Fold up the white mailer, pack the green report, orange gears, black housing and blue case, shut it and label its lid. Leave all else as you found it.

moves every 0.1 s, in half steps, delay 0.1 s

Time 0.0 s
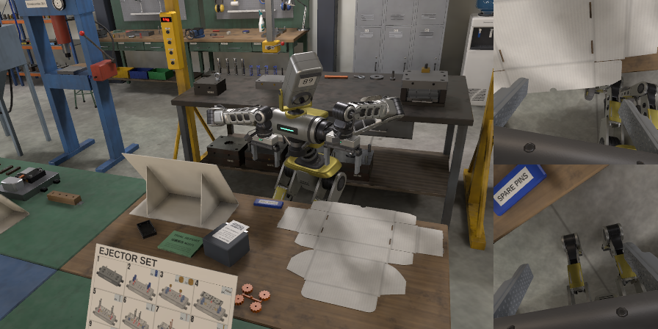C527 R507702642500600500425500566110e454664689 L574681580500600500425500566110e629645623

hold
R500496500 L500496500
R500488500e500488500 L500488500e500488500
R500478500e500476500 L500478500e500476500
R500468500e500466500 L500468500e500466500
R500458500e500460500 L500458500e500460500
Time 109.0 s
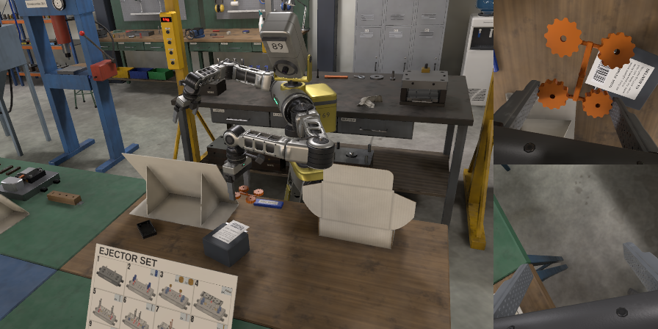C527 R415669708465588532567500574110e468628754 L481688564500600499447499415085e544639530

L499458600
L502460599
L501460597
L501464588
L502468577
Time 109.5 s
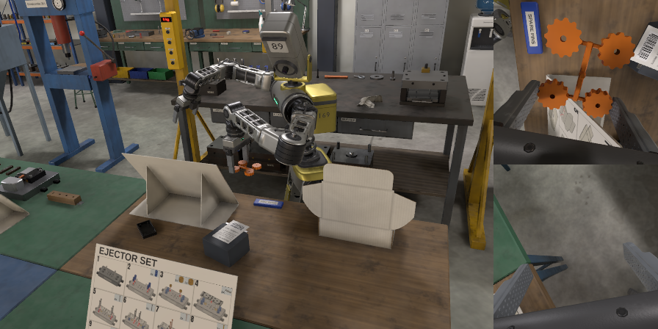C527 R415669708465588532567500574110e468628754 L480675594500600499446499416085e516633535

L500480549
L500492518
hold
hold
hold
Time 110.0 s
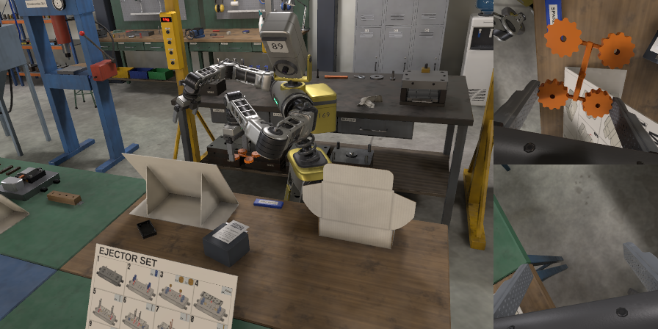C527 R415669708465588532567500574110e468628754 L481671602500600500447500415085e510631538

hold
B499500502
B494500511
L500500500 B486500525
R504498497 B477499539
B470499551
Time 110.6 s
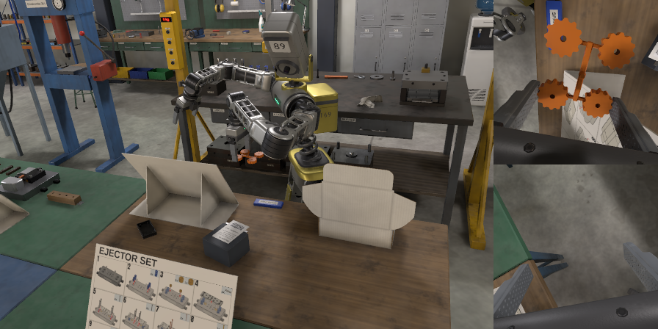C527 R415669703464588531564500576110e467628751 L485672600500600500450500414085e517632537

R501498498 L504500500 B465498561
L503500499 B462497568
R501500498 B461497571
B460498571
B462498568
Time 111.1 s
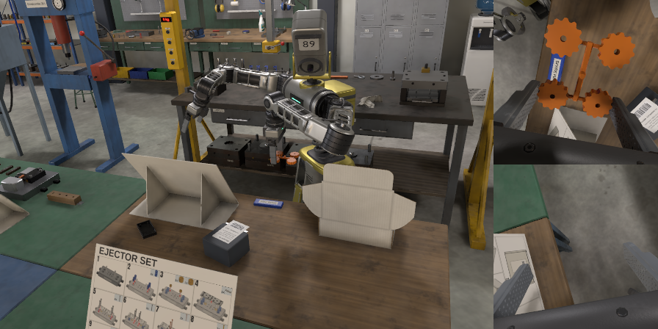C527 R430669672457588520542500591110e467628729 L524672591500600500474500403085e577632539

B465498562
B470498554
B476499543
R497500501 B484499529
B492500515
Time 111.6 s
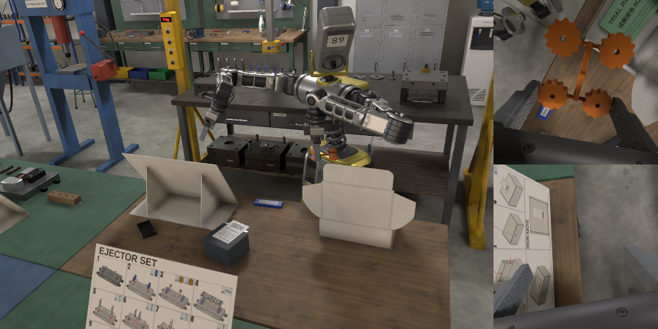C527 R447669651453588511523500597110e471628716 L556671591500600500494500400085e614632550

R496502504 L496500500
hold
hold
hold
L504504496500502500500
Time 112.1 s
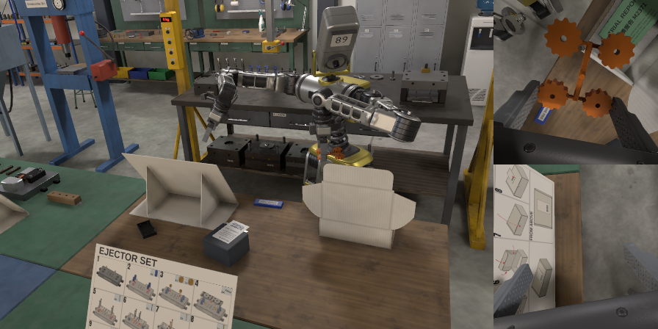C527 R448669650453588510521500598110e471628716 L558672591500600500496500400085e615632550

L527524473500508500500
L550546449500516500500
L562554439500520500500
L562556439500520500500
L560556438500520500500
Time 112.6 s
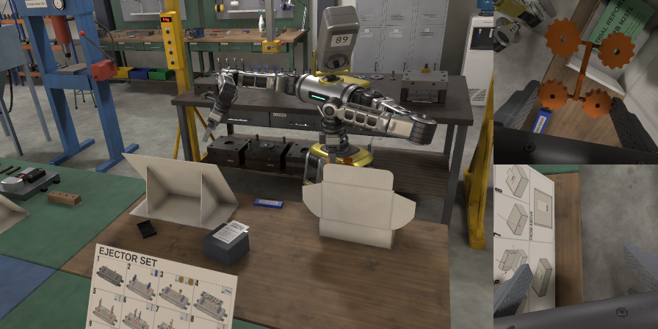C527 R448669650453588510521500598110e471628716 L569681580500600500484500401085e638638555

L560556438500520500500
L560556438498520499500
L559560440498520499500
L551568447500518500500
L545578455500516500500
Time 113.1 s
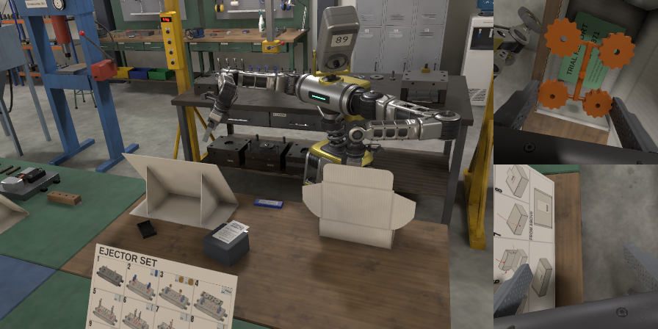C527 R448669650453588510521500598110e471628716 L585698564500600500465500406085e658638566

L532588467
L520592479
L510588489
L504576497
L500560500
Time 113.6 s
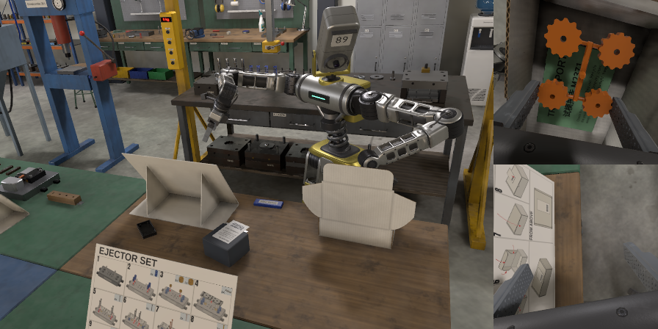C527 R448669650453588510521500598110e471628716 L591720557500600500460500408085e658639566

L500546500
L499526502
L500508500500500500512
hold
hold
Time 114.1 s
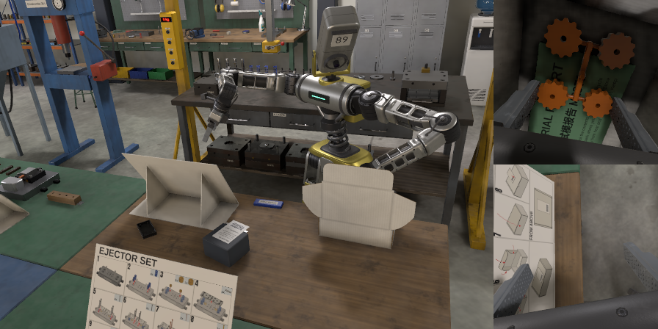C527 R448669650453588510521500598110e471628716 L592731557500600500460500408097e654641564

hold
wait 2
L497452501
L496408503500502500500
L495404506500512500500e528490521
L491420509500524500500e517498511
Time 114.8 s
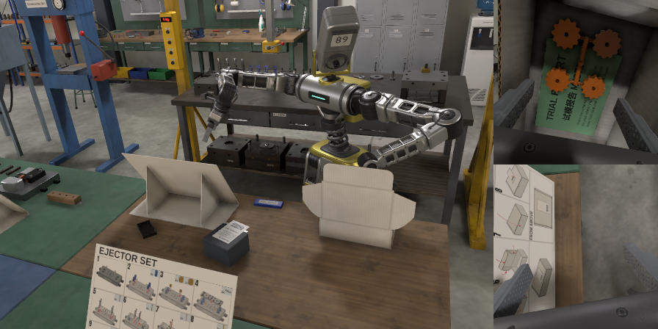C527 R448669650453588510521500598110e471628716 L591716558500600500457500410097e659638567

L488438510500538500500e507500504
L488452510500548500500e498500499
L487460512500552500500e496502496
L486460511500554500500
L485462513501554498500
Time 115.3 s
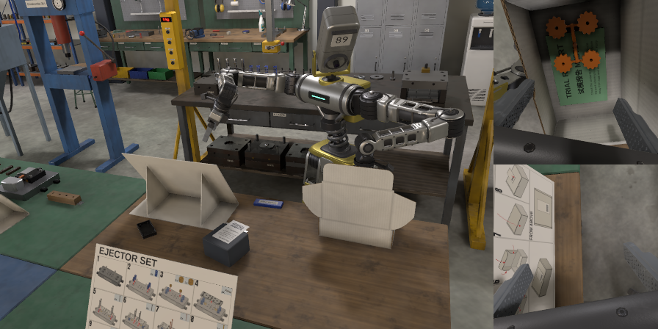C527 R448669650453588510521500598110e471628716 L587702561500600500422499437097e659639567

L484464514501552498500
L481464515500552500500
L480464517500554500500
L480466517500554500500
L479468516502552501500
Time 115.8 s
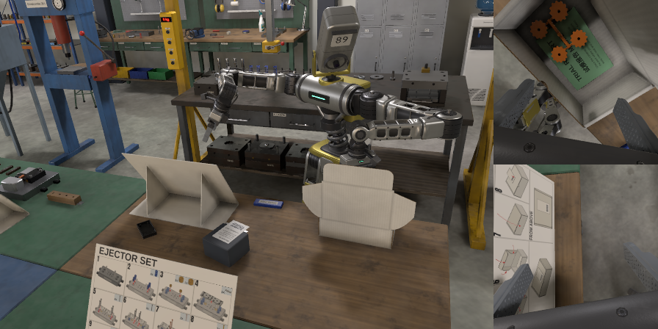C527 R448669650453588510521500598110e471628716 L583692565500600500402500478097e655639564

L479466516500552500500
L479466519500552500500
L479466519501552498500
L480468517501552498500
L479468516500554500500
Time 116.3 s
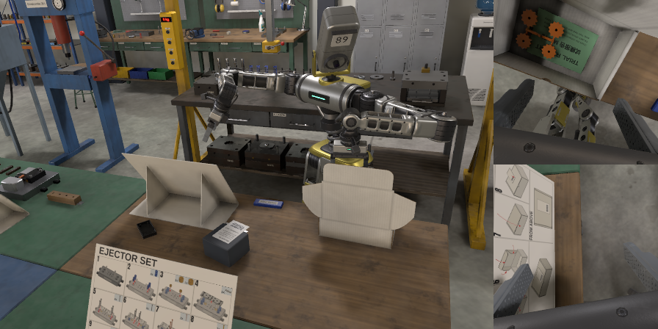C527 R448669650453588510521500598110e471628716 L577683569500600500404500528097e648639560

L479466516500554500500
L479466519500552500500e469488487
L480468517500550500500
L481472515500546500500
L485476513502538501500
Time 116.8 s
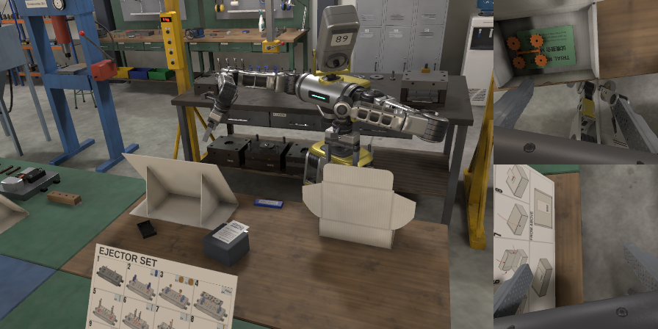C527 R448669650453588510521500598110e471627716 L571673574500600499433500574097e638636555

L492486507502522501500
hold
L500500500
hold
B501500499
B503500494
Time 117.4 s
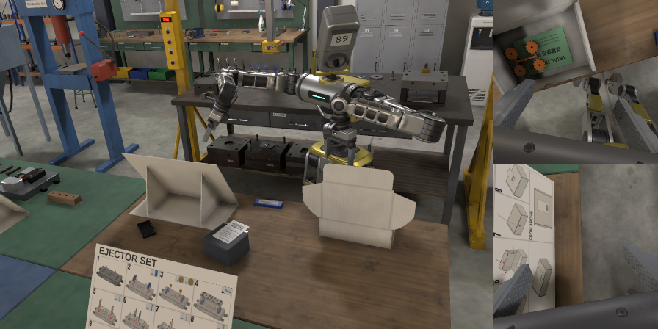C527 R448669650453588510521500598110e471627716 L570671575500600500440500580097e636636554

B506500484
B510500473
L497500501 B515499462
R499502502 B519499452
B522499443
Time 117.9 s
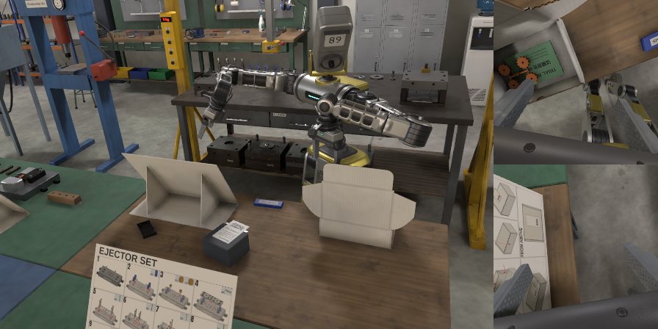C527 R440669663455588516533500595110e471627726 L553671575500600500450499587097e616636546

R499500502 L498500499 B525499436
R499500502 L498500499498502499500 B527498430
L497500501 B529498426
L498500504500500500500 B530498424
B530498423
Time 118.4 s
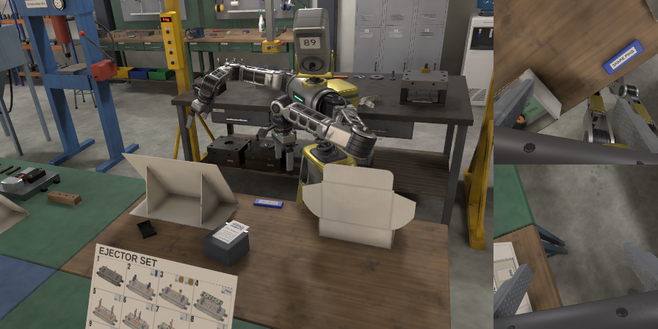C527 R430669692460588526554500584110e474627744 L517671579500600500473500596097e577636537

B529498424
B528498426
B526498431
B524498437
B522499445
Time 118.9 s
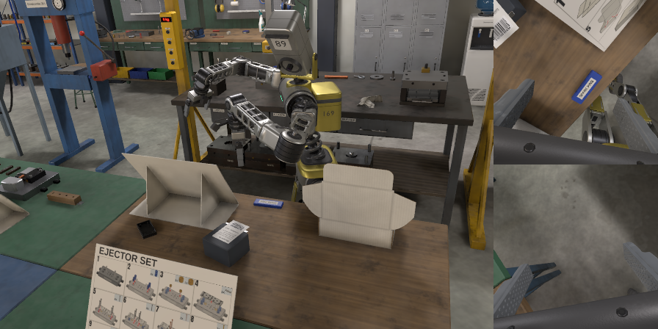C527 R427669731470588537577500564110e486627769 L477671597500600500503500600097e515636540

L501500498 B518499453
B514499463
R501498498 B510500474
L503498499 B506500485
R498498495 L502500496 B504500492
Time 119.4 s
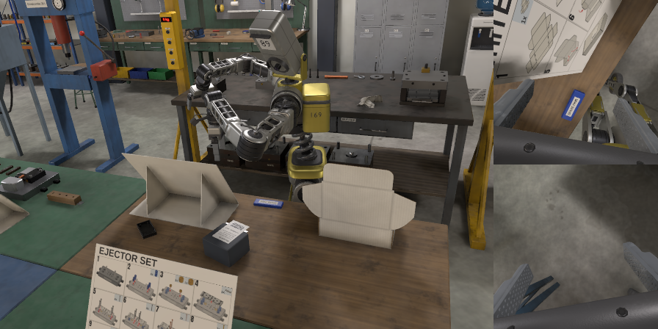C527 R429669747474588540584500554110e492627777 L462671608500600500515500599097e494636545

B509500485
R501500503 B519500468
B530499452
B536498443
R499502502 L498500504 B536498442
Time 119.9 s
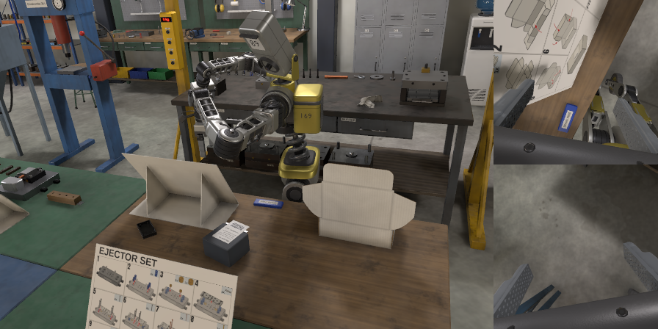C527 R430669765480588544591500542110e496627786 L443671622500600500528500596097e466636556

B531499449
B522499463
B511499481
R502498496
L503500495
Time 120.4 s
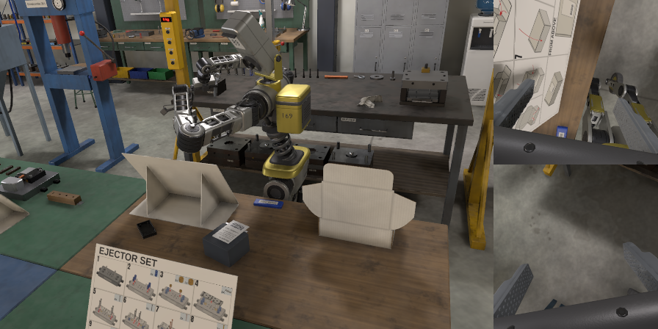C527 R432669780485588545595500531110e501627793 L429671637500600500539500592097e443636569

R499498497 L502500496
hold
L499500502
hold
hold
L479484479505478503497
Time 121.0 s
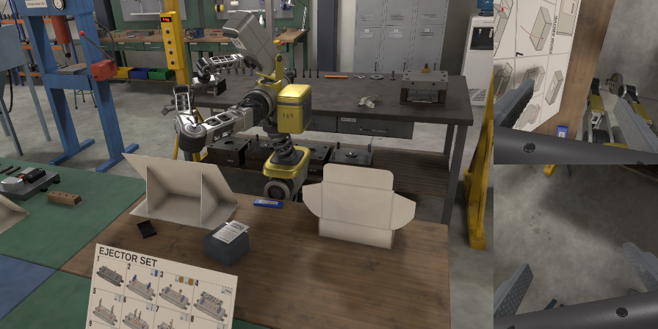C527 R432669779485588545595500531110e501627793 L429671636500600500539500592097e444636569

L460470455509456504496
L453468445511448505500
L452472445510450507500
L449476445510450507500
L449480445508448506496
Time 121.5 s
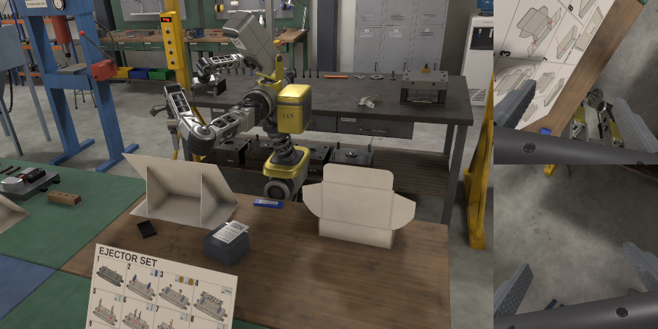C527 R432669779485588545595500531110e501627793 L418664624493600507500493600093e455636561

L448488443508448506500
L448492443510450507500
L448496443510450507500
L448500443510450507496
L448510443511450505500
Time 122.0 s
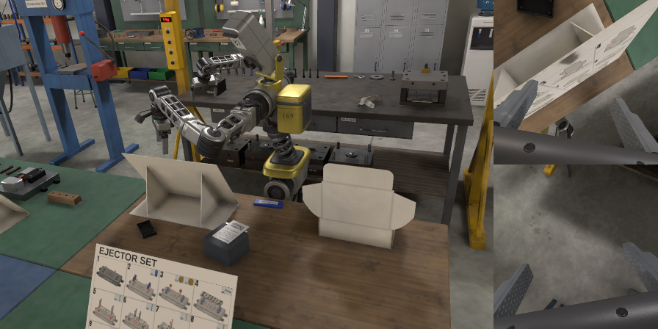C527 R432669779485588545595500531110e501627793 L404662608483598511454482587084e462637557

L452522445511450505500
L455534451512450499500
L461544456515452492497
L466554465517454488500
L474560471520454487500
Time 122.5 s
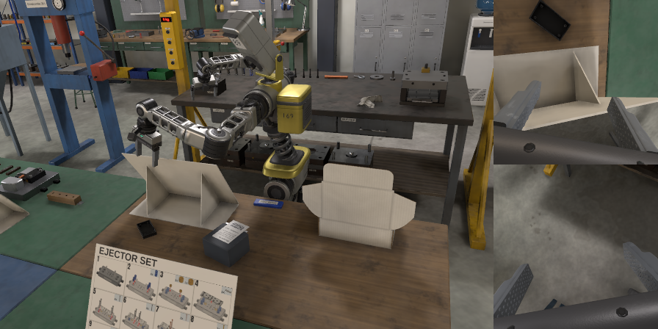C527 R432669779485588545595500531110e501627793 L392670594480597514419475553082e465637556

L480564477520454487500
L483566480520454487500
L482568482520452487500
L483568480518452487500
L483568480518454487500
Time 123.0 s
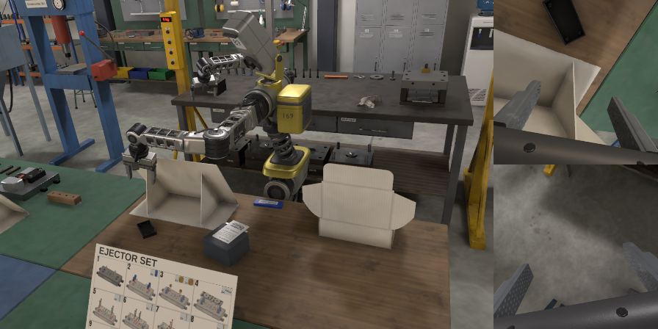C527 R432669779485588545595500531110e501627793 L386689588483596524402481507082e465637556

L484568483520454487500
L484566483519456489500
L485562481517458488500
L486556484514462489500
L488546487513468493500
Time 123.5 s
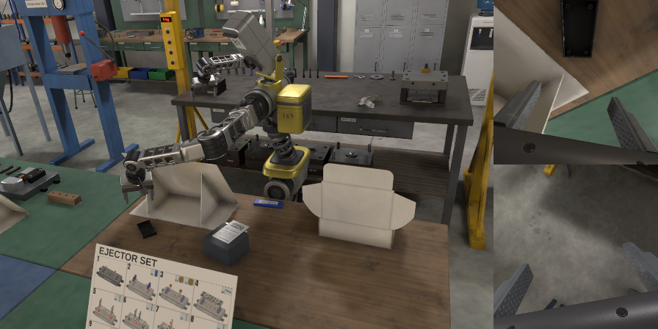C527 R432669779485588545595500531110e501627793 L382707583483593534407496464082e460639558

L495526493508482497500
L499508497503494499500
hold
hold
hold
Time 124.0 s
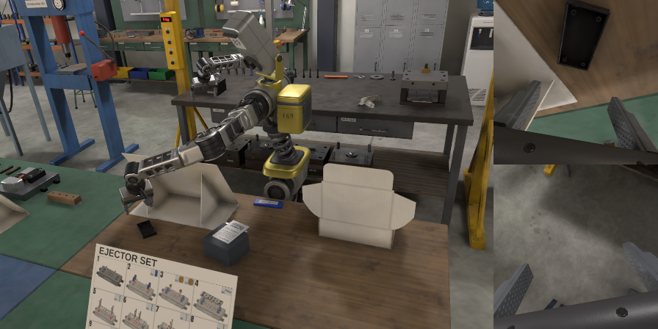C527 R432669779485588546595500531110e501627793 L381711582481591536412500453082e460640558

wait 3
L513526488500502500494
L522554478500502500493
L522564478
L514562485
L508554493
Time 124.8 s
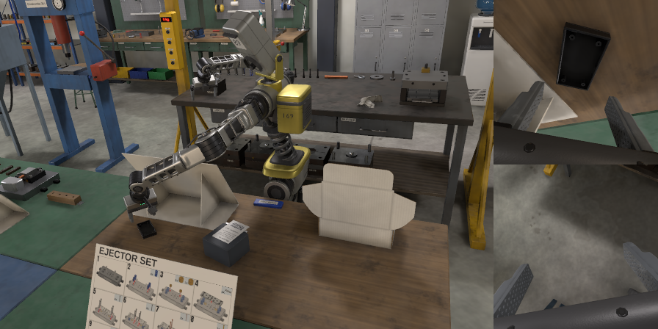C527 R432669779485588546595500531110e501627793 L384721578481591536411500454075e460640558

L504544497
L501534498
L501524498
L500514500
hold
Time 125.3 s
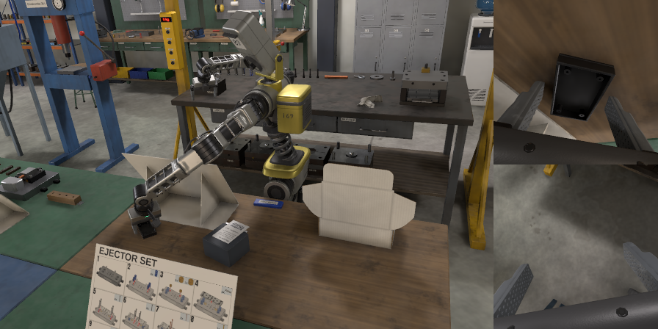C527 R432669779485588545595500531110e501627793 L385732577481591536411500454075e456643560

hold
L500500500500500500467
hold
hold
hold
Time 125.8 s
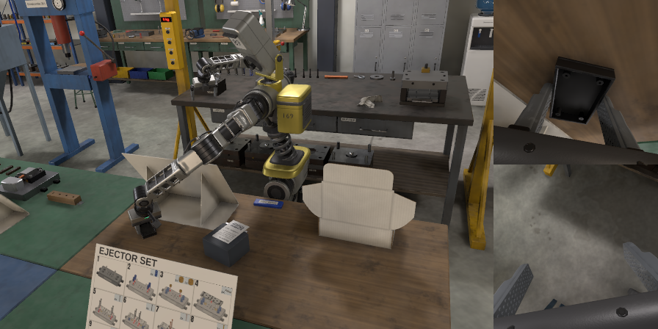C527 R432669779485588545595500531110e501627793 L385733577481591536411500454053e456644560

L502496501
L502476501
L500452500
L500442500
L500446500
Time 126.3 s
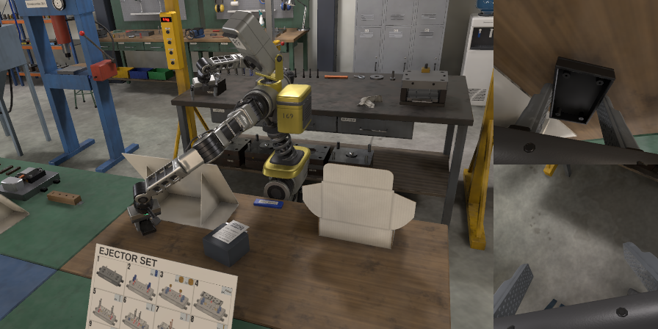C527 R432669779485588546595500531110e501627793 L385727577481591536411500454053e458642559

L498468499
L498490499
hold
hold
L499456502
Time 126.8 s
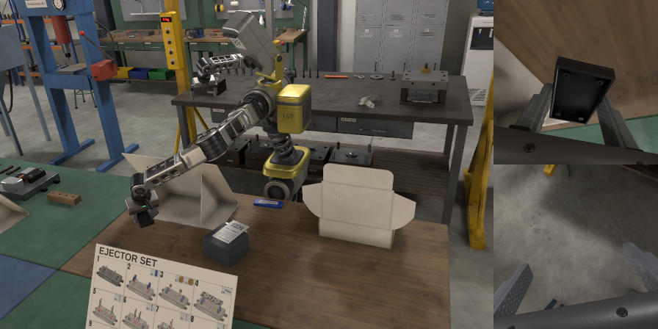C527 R432669779485588546595500531110e501627793 L385720577481591536411500454053e461640558

L499410502
L503394499
L502396501
L500398500
L498398499
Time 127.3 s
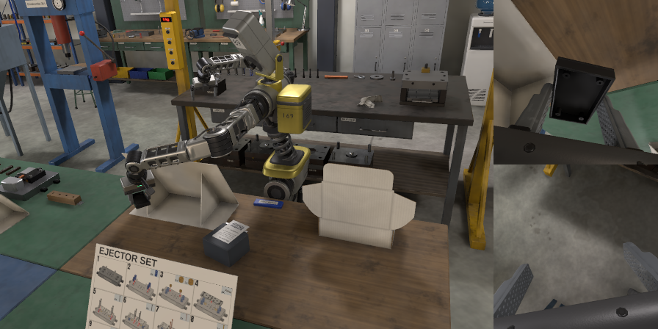C527 R432669779485588546595500531110e501627793 L385696577481591536411500454053e467636556

L500396500
L501396503
L502400510
L507404521
L519420547
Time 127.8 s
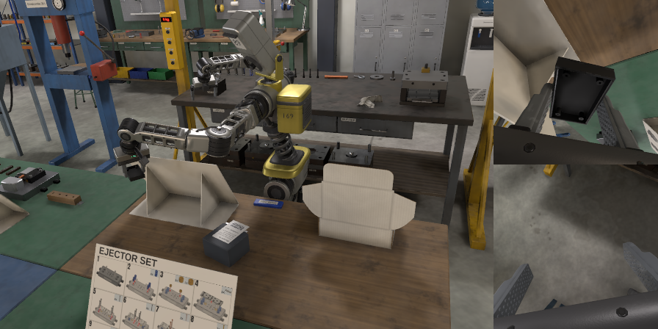C527 R432669779485588546595500531110e501627793 L386665579481591536411500454053e466635556

L530440571e496504500
L536466585e501504498
L539486591e503504495
L540498594
L539500596
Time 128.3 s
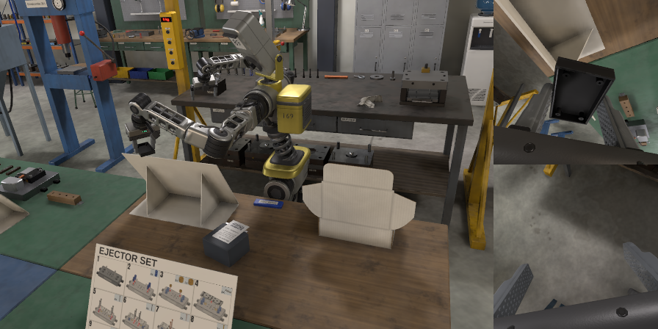C527 R432668779485588546595500531110e501627793 L396656602481591536411499454053e466636556

L541502597
L541502597
L541500597
L541500597
L539500596
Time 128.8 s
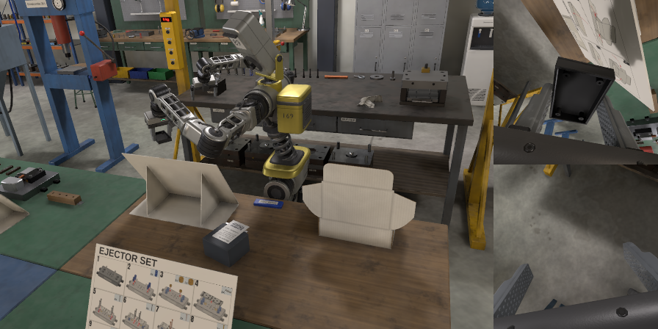C527 R432669779485588546595500531110e501627793 L406656626481591536411500454053e462636558

L540500594
L540500594
L540500594
L541500597e429496561
L539500596e429490570
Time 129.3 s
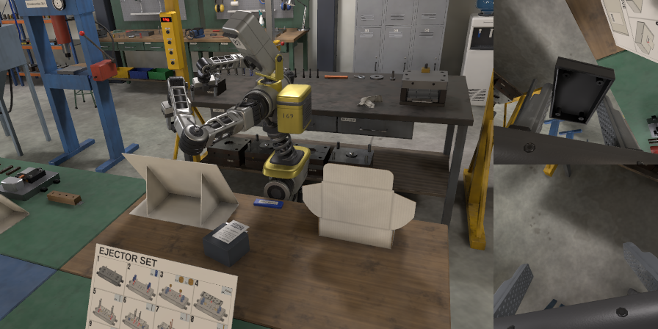C527 R432669779485588546595500531110e501627793 L417656653481591536411500454053e445637568

L540500594500500500500e432486578
L539500591e437486587
L535498582
L530500569
L518500540
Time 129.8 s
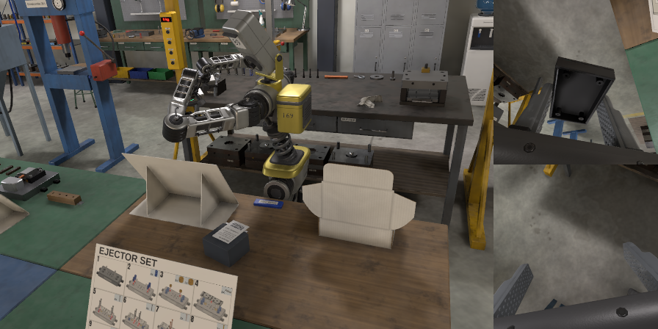C527 R432669779485588546595500531110e501627793 L428656679481592536411500454053e425633594

hold
hold
hold
hold
hold
L500500500 B498500502
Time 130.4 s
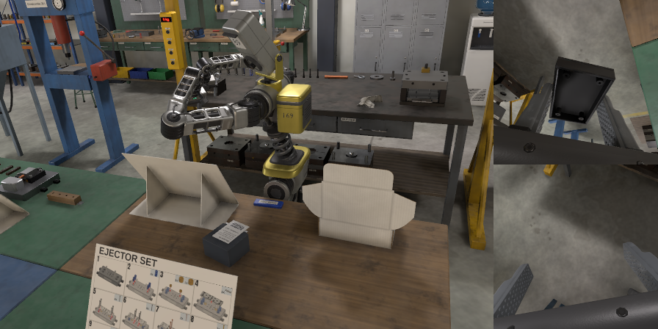C527 R432669779485588545595500531110e501627793 L428656680481591536411500454053e424633595

B494500508
B487500517
B480499526
R502498496 B473499534
B467499541
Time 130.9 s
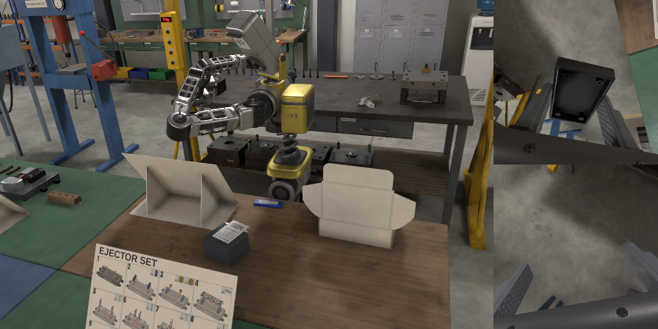C527 R431669773483588545594500535110e500627790 L433657674480591535413500450053e433633589

B461499548
R501498498 L502498496 B456498556
R501498498 B452497562
B448496567
R500500500 L502500501 B444496571
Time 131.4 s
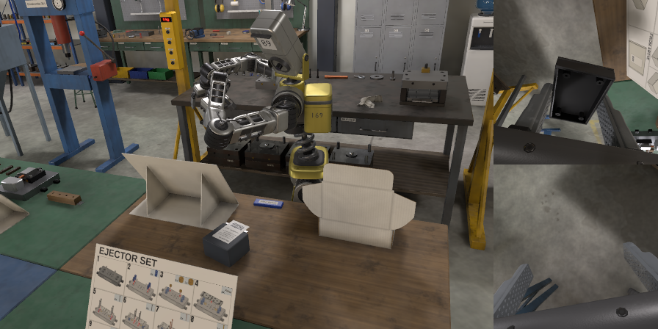C527 R436669742474588540583500555110e498627772 L459656646472591530427500432053e483633560

B442496575
B440496578
R500500500 L500500500 B438496580
B437495581
B437495580
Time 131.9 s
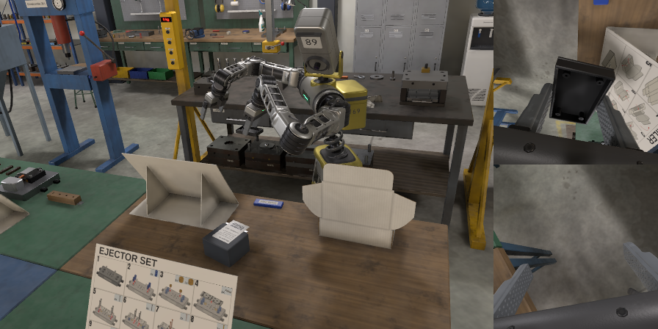C527 R451669704463588531564500577110e502627751 L501657619465591521450500414053e551633544

B438495579
B440496577
B442496575
B445496571
B449497566
